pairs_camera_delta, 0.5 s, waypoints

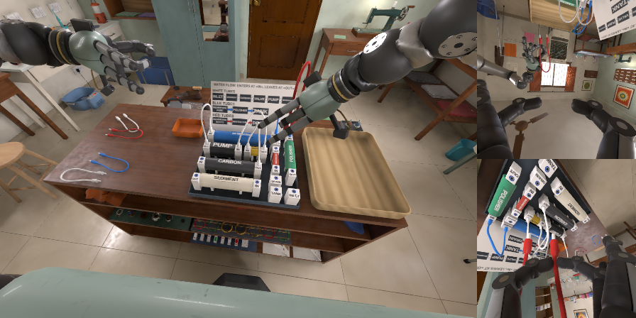R 128 -98 477, -47 26 84, -73 43 -54, 2, tips 0 -12 130, 23 79 145, 0 7 131, -23 78 145. L -194 -227 397, 98 1 21, -13 -75 65, 42, tips 0 31 129, 23 -103 129, 0 -29 131, -23 -103 129. Base. Head 6 50. Camera 1475, 0 -63 -77

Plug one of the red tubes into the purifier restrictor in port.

R: position x=+42 y=+6 z=-6 rotation rx=+0.0 ry=+12.1 rz=+14.9 grip=-2 thumb thumb_x=+0 thumb_y=+11 thumb_z=-7 index index_x=+0 index_y=+0 index_z=+0 middle middle_x=+0 middle_y=-16 middle_z=-10 ring ring_x=+0 ring_y=+0 ring_z=+0 | L: position x=+0 y=+0 z=+0 rotation rx=-0.1 ry=+0.0 rz=+0.0 grip=+1 thumb thumb_x=+0 thumb_y=+0 thumb_z=+0 index index_x=+0 index_y=+0 index_z=+0 middle middle_x=+0 middle_y=+0 middle_z=+0 ring ring_x=+0 ring_y=+1 ring_z=+1 | base forward=+0 left=+0 turn_left=+0.0
